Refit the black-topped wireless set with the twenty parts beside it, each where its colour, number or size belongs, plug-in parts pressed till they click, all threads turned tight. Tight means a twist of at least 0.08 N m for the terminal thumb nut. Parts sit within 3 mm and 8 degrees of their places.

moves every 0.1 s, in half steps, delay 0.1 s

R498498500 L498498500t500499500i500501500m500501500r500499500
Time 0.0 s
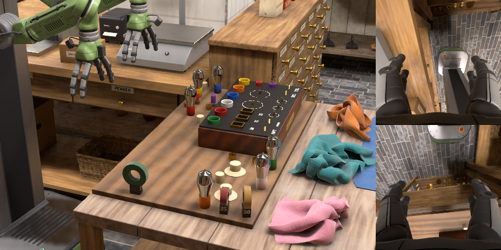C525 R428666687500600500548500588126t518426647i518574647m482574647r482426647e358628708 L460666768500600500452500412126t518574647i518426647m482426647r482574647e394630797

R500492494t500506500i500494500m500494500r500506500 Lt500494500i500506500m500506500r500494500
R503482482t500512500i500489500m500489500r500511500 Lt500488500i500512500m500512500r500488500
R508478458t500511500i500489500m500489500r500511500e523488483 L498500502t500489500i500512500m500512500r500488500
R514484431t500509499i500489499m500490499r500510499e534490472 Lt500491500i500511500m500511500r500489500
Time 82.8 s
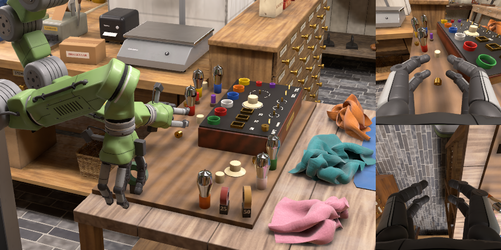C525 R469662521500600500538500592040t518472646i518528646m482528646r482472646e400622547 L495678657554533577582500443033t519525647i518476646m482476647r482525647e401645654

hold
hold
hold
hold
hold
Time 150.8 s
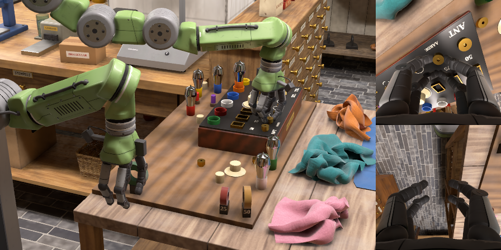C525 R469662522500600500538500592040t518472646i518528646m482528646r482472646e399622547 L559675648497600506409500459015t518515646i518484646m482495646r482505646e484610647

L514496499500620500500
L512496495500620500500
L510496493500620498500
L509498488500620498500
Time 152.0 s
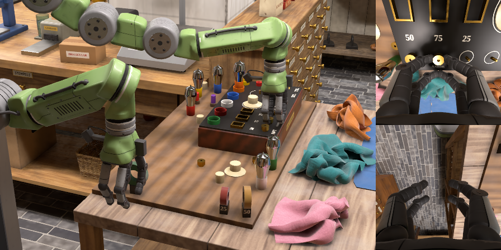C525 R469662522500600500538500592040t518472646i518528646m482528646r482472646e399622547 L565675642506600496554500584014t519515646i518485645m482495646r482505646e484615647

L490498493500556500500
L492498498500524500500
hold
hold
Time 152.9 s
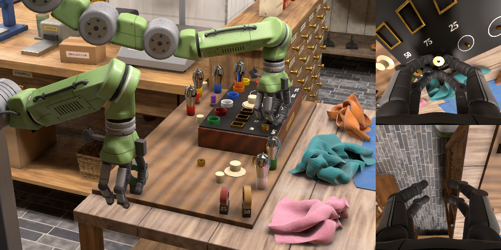C525 R469662522500600500538500592040t518472646i518528646m482528646r482472646e399622547 L564675641504600495579500562018t519517646i518483646m482493647r482507647e484616647

Lt500502500i500498499m500498499r500502499
Lt500503499i500497499m500497499r500503499
Lt500509500i500490500m500486500r500514500
Li500492501m500485501r500514501
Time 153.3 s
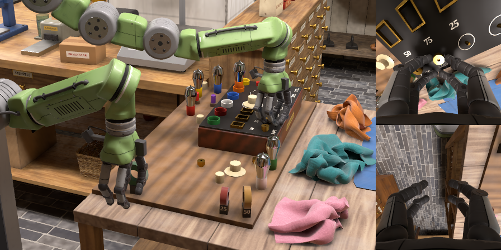C525 R469662521500600500538500592040t518472646i518528646m482528646r482472646e399622547 L564675641504600495578500562026t519521646i518479645m482489646r482511646e484615646

Lt499504501i500496501r500512501
Lt499499501i500501501
L496486498
L496472496t500500499i500500501m500496500r500503500
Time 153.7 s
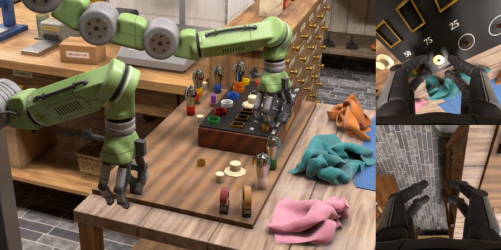C525 R469662521500600500538500592040t518472646i518528646m482528646r482472646e399622547 L564675641504600495578500562034t518525647i518475647m482478647r482522647e484616647

L491460481500496498500t500506500i500494500m500491500r500508500
L484458461498488498500t500512500i500488500m500486500r500513500
L478460431498480498500t500515500i500485499m500485500r500516500
L471466406496472498500m500489500
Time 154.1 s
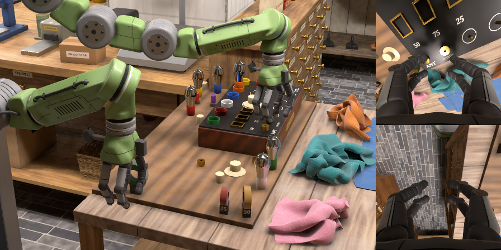C525 R469662522500600500538500592040t518472646i518528646m482528646r482472646e399622547 L562666633506600494573499568053t518535647i518466647m482465647r482534647e482616643

L467476386496466498500i500493500
L465484378496464498500i500497500
L463490376496464496500
L463494376496464496500
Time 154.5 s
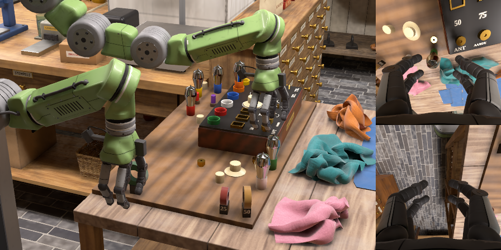C525 R469662521500600500538500592040t518472646i518528646m482528646r482472646e399622547 L556663609510599494554499584066t518541646i518459647m482460647r482541647e476618631

L463498376496462496500
L465498376496462494500
L463504376496462494500
L463504376496464494500
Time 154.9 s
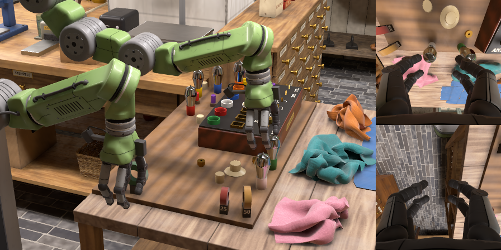C525 R469662521500600500538500592040t518472646i518528646m482528646r482472646e399622547 L550663586515599496533499594066t518541646i518459647m482460647r482541647e472618622

L465508382498464496500
L469512388498466496500
L474518404498472494500
L476522426498478494500
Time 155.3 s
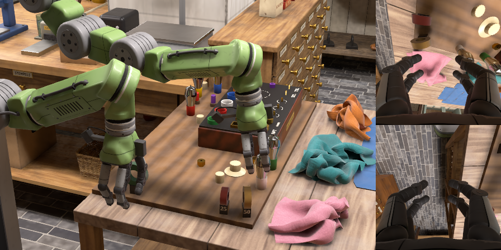C525 R469663521500600500538500592040t518472646i518528646m482528646r482472646e399622547 L543666559519598500506499600066t518541646i518459647m482459647r482541647e468612605

L485526455498486496500
L491526477498492498500
L496520494
hold
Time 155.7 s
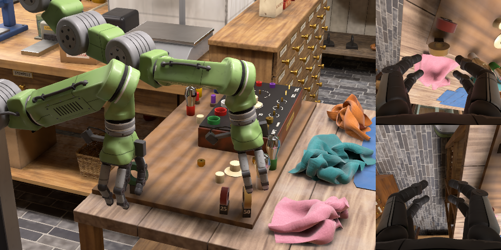C525 R469663521500600500538500592040t518472646i518528646m482528646r482472646e399622547 L541671552521598501499500600066t518541646i518459647m482459647r482541647e467611601

hold
L498496504500500500500
hold
hold
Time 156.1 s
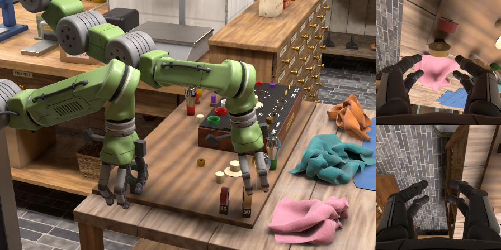C525 R469662521500600500538500592040t518472646i518528646m482528646r482472646e399622547 L541671552521598501499500600066t518541646i518459647m482459647r482541647e467611601

L496500504
hold
hold
hold
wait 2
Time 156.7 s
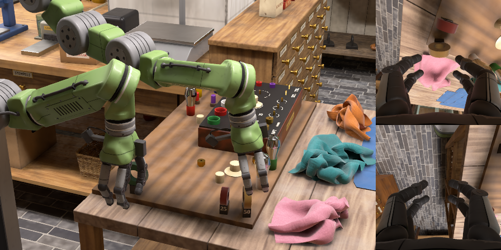C525 R469663521500600500538500592040t518472646i518528646m482528646r482472646e399622547 L541672553521598501499500600066t518541646i518459647m482459647r482541647e467611601

hold
L498506504
L498514504
L498524504
L498530504
L498530504
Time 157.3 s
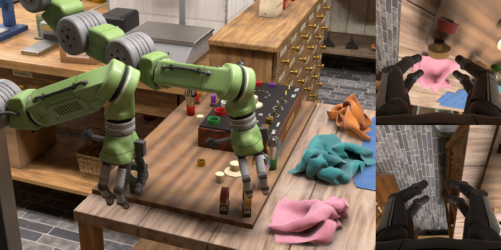C525 R469662521500600500538500592040t518472646i518528646m482528646r482472646e399622547 L541674553521598501499500600066t518541646i518459647m482459647r482541647e467612601

L498526504
L498516502
L496512504t500497500i500503500m500503500r500497500
Lt500495500i500505500m500505500r500495500
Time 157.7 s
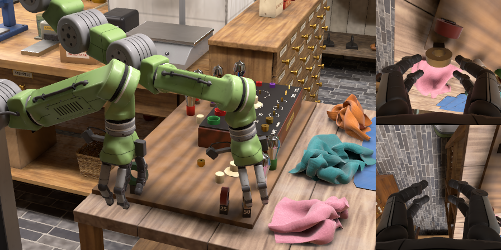C525 R469663521500600500538500592040t518472646i518528646m482528646r482472646e399622547 L541680553521598501499499600066t518541646i518459647m482459647r482541647e468613601

Lt500495500i500505500
L498496502t500495500i500505500m500505500r500495500
Lt500495500i500505500m500505500r500495500
Lt500495500i500505500m500505500r500495500
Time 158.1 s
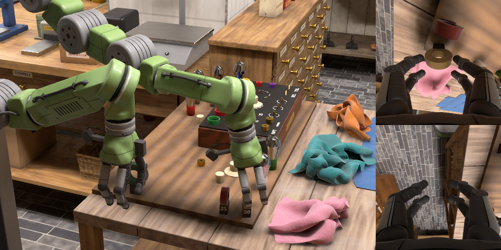C525 R469663521500600500538500592040t518472646i518528646m482528646r482472646e399622547 L541681553521598501499500600054t518535646i518464647m482465647r482535647e468613601

Lt500495500i500505500m500505500r500495500
Lt500501500i500501500m500505500r500495500
Lt500501500m500505500r500495500
Lm500506500r500495500
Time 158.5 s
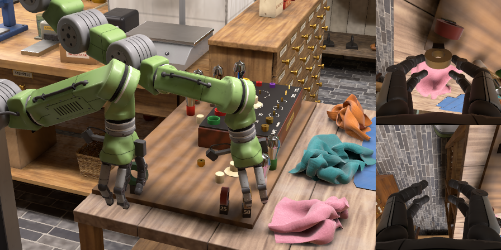C525 R469663521500600500538500592040t518472646i518528646m482528646r482472646e399622547 L541681553521598501499500600050t518533647i518467647m482471647r482530647e468613601

Lm500506500r500495500
Lm500506500r500495500
Lm500506500r500495500
Lm500506500r500495500
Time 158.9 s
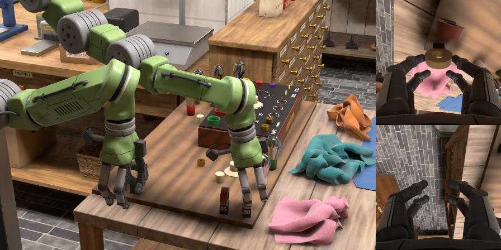C525 R469663521500600500538500592040t518472646i518528646m482528646r482472646e399622547 L541681553521598501499500600051t518533647i518467647m482476647r482525647e468613601

Lm500506500r500495500
Lm500506500r500495500
Lm500506500r500495500
Lm500506500r500495500
